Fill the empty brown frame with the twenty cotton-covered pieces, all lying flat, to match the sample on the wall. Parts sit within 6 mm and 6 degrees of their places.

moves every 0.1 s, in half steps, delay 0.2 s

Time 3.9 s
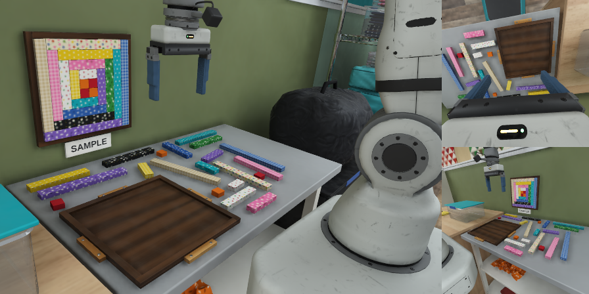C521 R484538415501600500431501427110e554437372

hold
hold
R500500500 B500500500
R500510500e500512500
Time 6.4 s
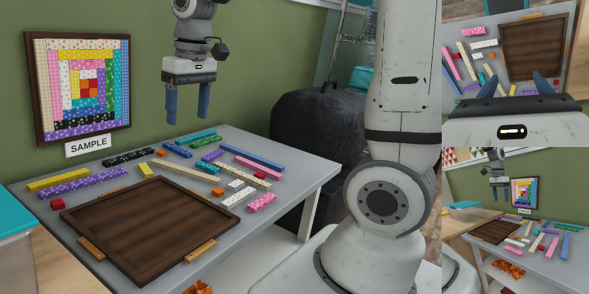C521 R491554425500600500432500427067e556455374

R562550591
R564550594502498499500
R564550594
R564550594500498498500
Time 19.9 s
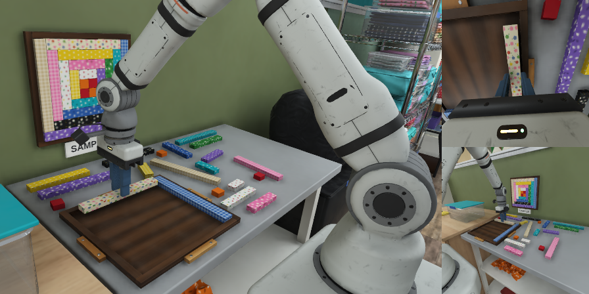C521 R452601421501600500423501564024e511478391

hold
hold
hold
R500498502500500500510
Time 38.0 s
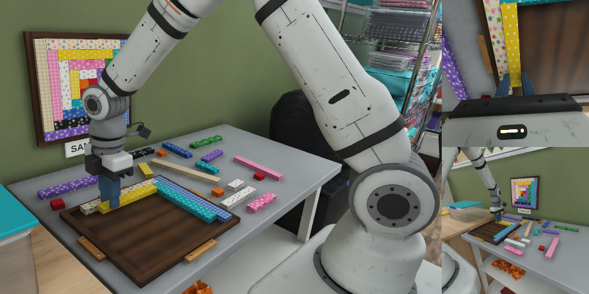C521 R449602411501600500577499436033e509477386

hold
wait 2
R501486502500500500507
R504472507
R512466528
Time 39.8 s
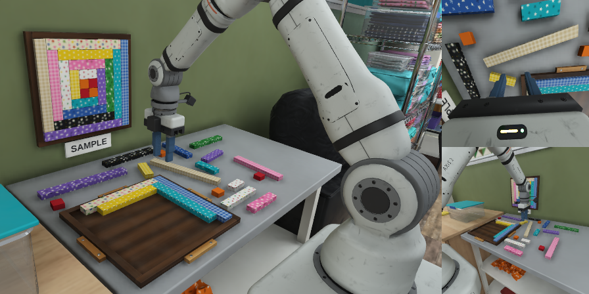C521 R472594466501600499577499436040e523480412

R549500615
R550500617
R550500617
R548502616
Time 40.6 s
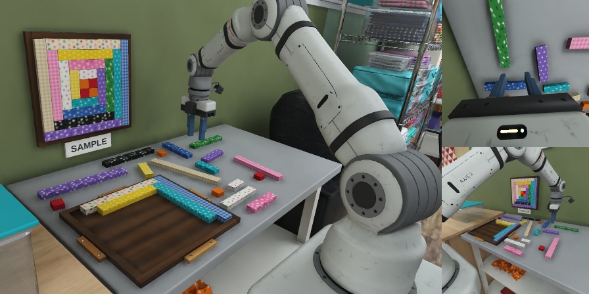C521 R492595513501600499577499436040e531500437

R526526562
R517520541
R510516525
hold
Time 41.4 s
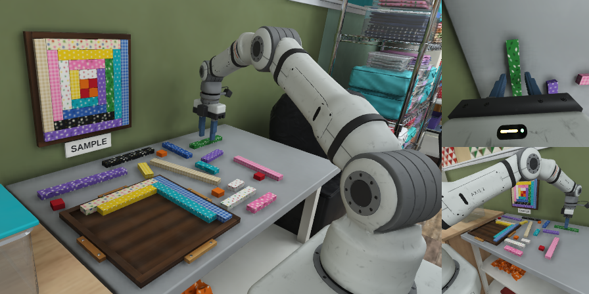C521 R498601527501600500577499436040e533514446

R500510500
R502518500502502500480
R502518500
hold
R500500500
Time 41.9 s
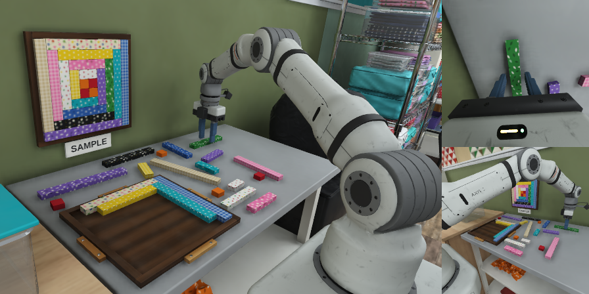C521 R498604527501600500577500436037e533514447

hold
hold
hold
R500500500500500500495
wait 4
R499484498500502500500
R498470491500506500500
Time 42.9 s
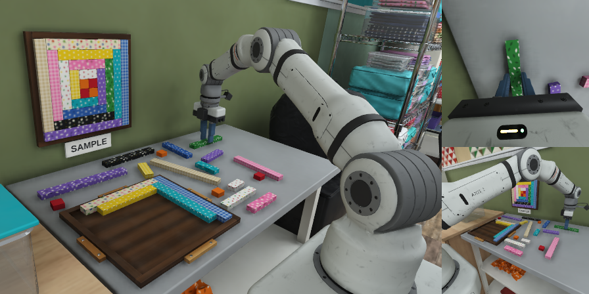C521 R498604527501600500577500436024e533514447

R497460470500516500500
R495464443500526500500
R490470415500536500500
R484476395500542500500
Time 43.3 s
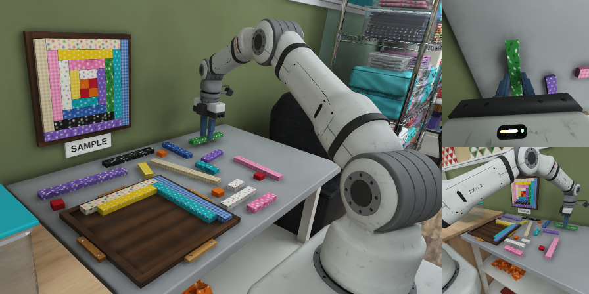C521 R498598522501600501569500428024e533506442

R485482383498546500500
R484488377498546500500
R485490375498546500500
R485490375498546500500
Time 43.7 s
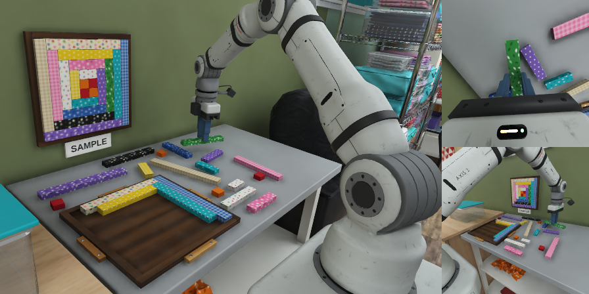C521 R494594500501600501544500410024e533488429

R485490375498546500500
R485492375500546502500
R484492377500544502500
R484490377498544500500
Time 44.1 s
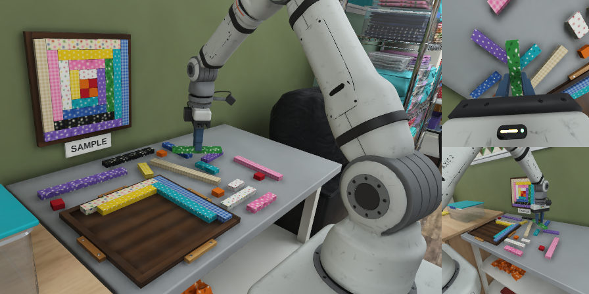C521 R491593474501600501514501401024e533476414

R482490376498546500500
R483492375498546500500
R485496375498546501500
R484500379498546501500
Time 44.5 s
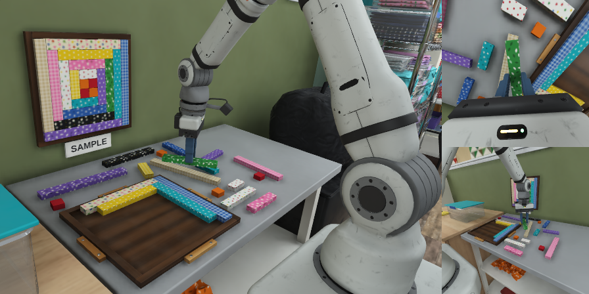C521 R488591449501600501482501402024e534468400

R484508385498546500500
R484514393500544500500
R488520411500540500500
R492522432498534500500
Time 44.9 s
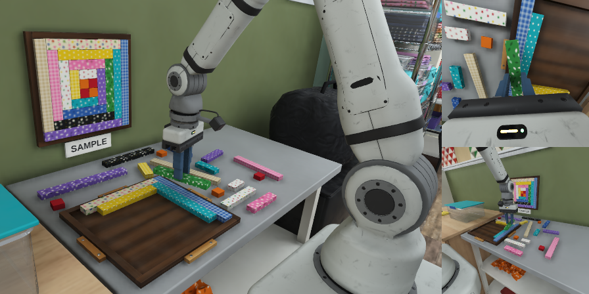C521 R485592426501600501452501412024e534464389

R494520457498524501500
R495516476498514501500
R498508489500506500500
R499502496500502500500
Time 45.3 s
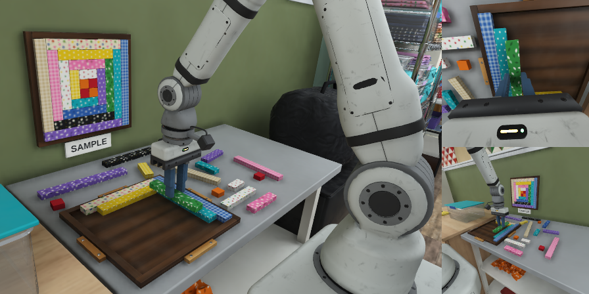C521 R484596416500600500437500422024e532464386

hold
hold
hold
R500512500
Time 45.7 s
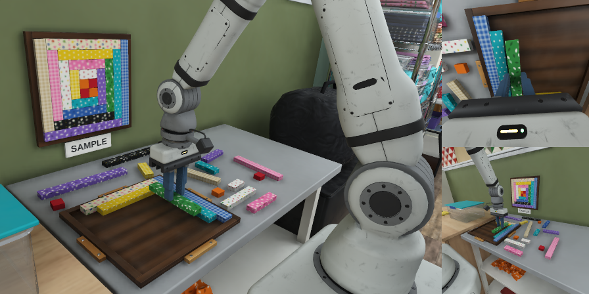C521 R484597415500600500436500423024e531464386

R502522500
R501526504
R500520508
R499510512
R499504514
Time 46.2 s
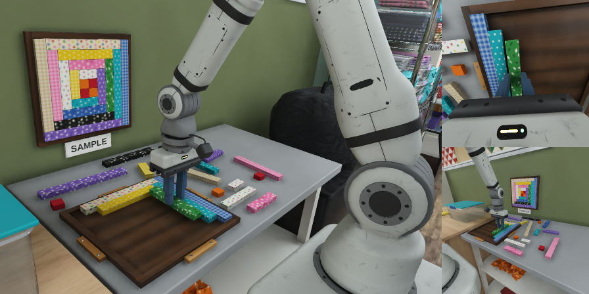C521 R484601416501600500436500423024e528466388

hold
hold
hold
R501500502500500500510
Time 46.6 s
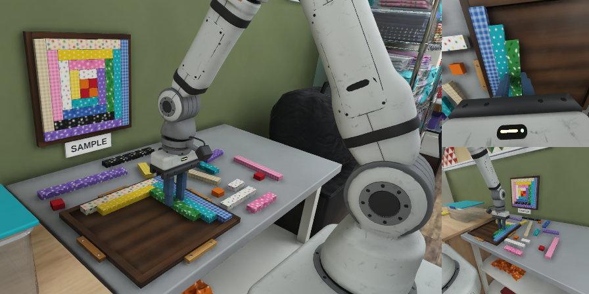C521 R483602418500600500436500423024e528466389

R501500502500500500509
hold
hold
hold
hold
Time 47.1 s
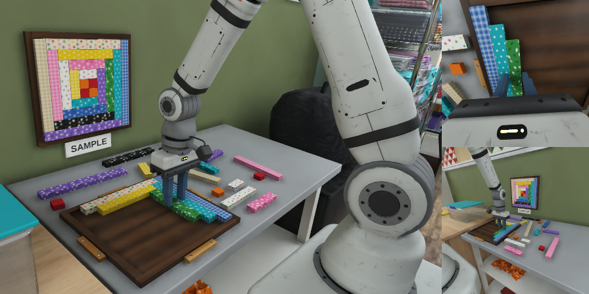C521 R484602418500600499436500423033e528466389

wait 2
R502486500500498500507
R506472501500492500500
R521466505502476500500
R541470508500460500500
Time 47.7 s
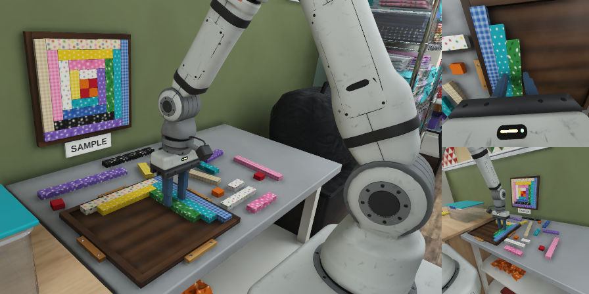C521 R484600418500600500437500422038e530465388

R560478514500448500500
R576484518500440500500
R584492520500436498500
R588496521500434498500
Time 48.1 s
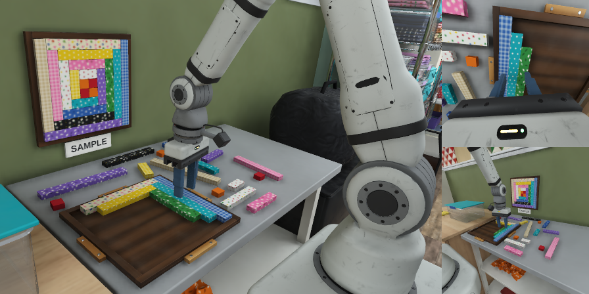C521 R493595420500600500462500408040e539461386

R589498521500434498500
R589500521500434500500
R590502520502434500500
R588508521502434499500
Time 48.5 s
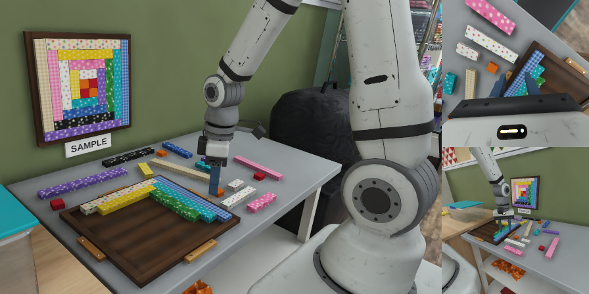C521 R511594424500600500507500400040e548458386

R584514520500434498500
R578520519500436498500
R564526515500442498500
R549526512500452498500
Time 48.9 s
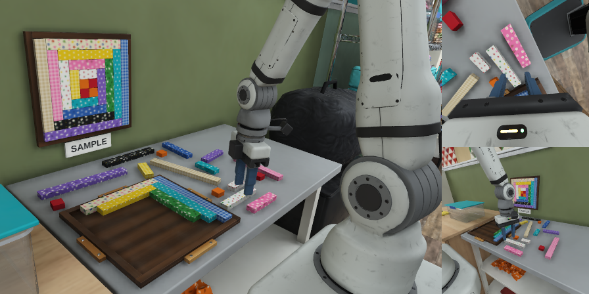C521 R528596428500600499550500414040e554458388

R531522509500466498500
R519516505500478500500
hold
hold
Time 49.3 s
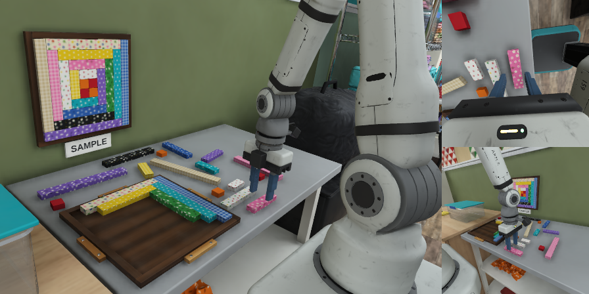C521 R537601430500600499575499433040e555459393

hold
R500510502
R500520502
R500518502
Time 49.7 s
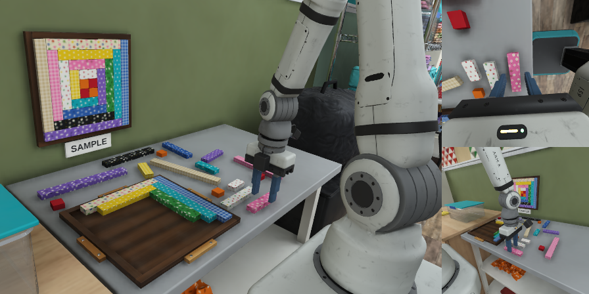C521 R537601430500600500575500434040e555459394

hold
R500500500502500500500
R500500500502498500480
hold
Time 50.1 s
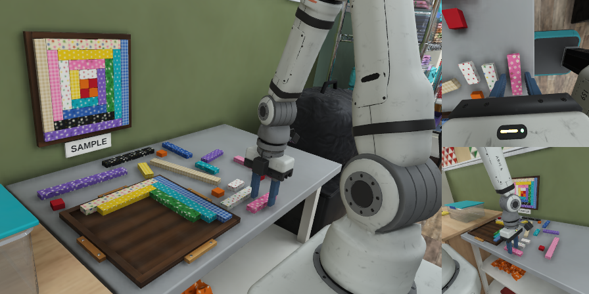C521 R537604431500600500575500434040e554460396

R500500500500500500500
hold
hold
hold
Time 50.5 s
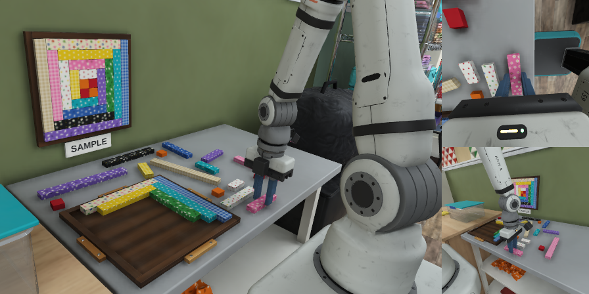C521 R537604431500600500576500435024e554460396

R500500500500500500495
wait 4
R498484500
R490470498
R469460493
R444464486
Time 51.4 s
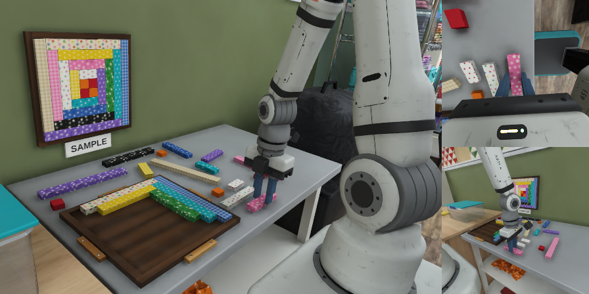C521 R536601431500600500576500435024e555459393

R414468481
R395474477
R381480472
R376486470498498501500
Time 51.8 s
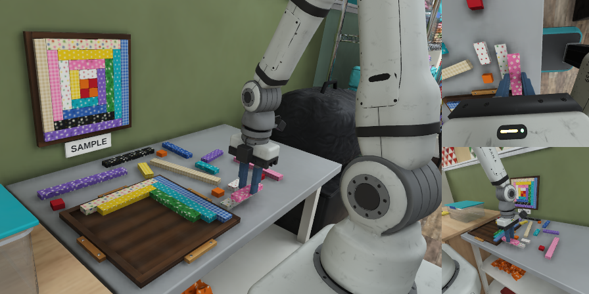C521 R518594426501600501576500435024e551458387

R373488472
R373490472
R373492472
R375498472500498500500
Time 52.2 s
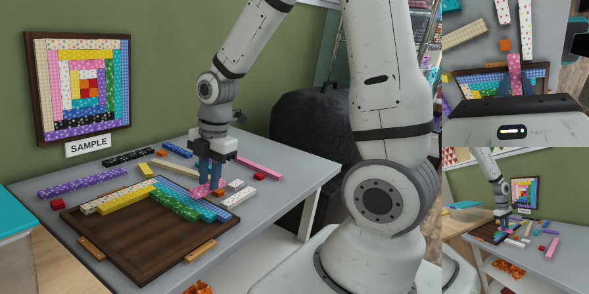C521 R496592421501600500576499435024e541460385

R381506473
R391514476
R410518480
R431522486
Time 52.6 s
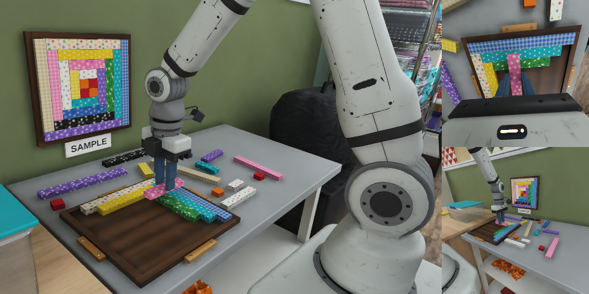C521 R472593416502600501577499436024e527466385

R457520490
R475514494
R488506497
hold
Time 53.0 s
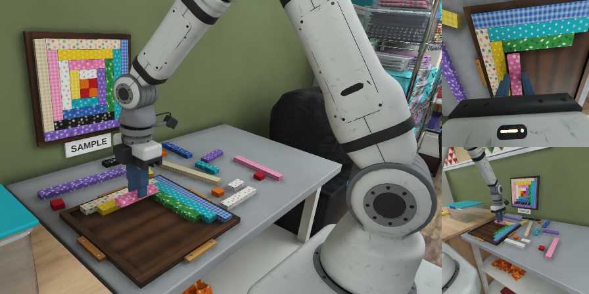C521 R462596414501600501577499436024e519470386

hold
R502500500
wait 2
R500512502
R501524502500498500500
